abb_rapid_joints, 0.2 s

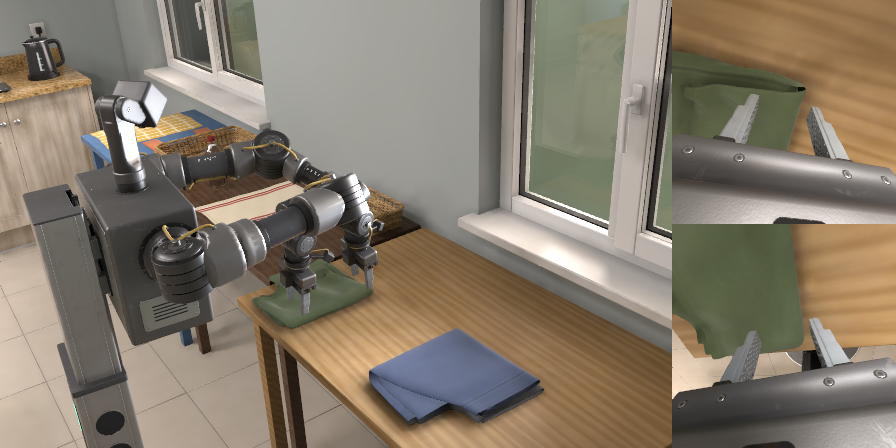R joints 95 -6 -115 98 -54 0 8, 420 68 827, -2 17 -98, 10 -98 -17, 58. L joints 94 -6 -125 61 -68 10 -16, 625 85 827, 14 19 -97, 10 -98 -18, 58. Torso joints 705. Base. Camera -192 -1486 1836, 39 82 -43, 88 -46 -8
T_ROB_R: MoveAbsJ [95.0,-6.1,-115.1,98.4,-54.0,0.0,8.1], vmax, fine, tool0;
T_ROB_R: g_MoveTo 57.8;
T_ROB_L: MoveAbsJ [94.4,-6.3,-125.5,60.7,-67.5,9.5,-16.0], vmax, fine, tool0;
T_ROB_L: g_MoveTo 57.8;
Set_torso [705.1];
Set_base [0.0,0.0,0.0];

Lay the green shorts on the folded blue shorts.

T_ROB_R: MoveAbsJ [93.7,-6.4,-115.8,97.5,-53.5,-0.8,7.4], vmax, fine, tool0;
T_ROB_L: MoveAbsJ [93.2,-6.6,-125.9,59.8,-66.9,9.0,-16.1], vmax, fine, tool0;
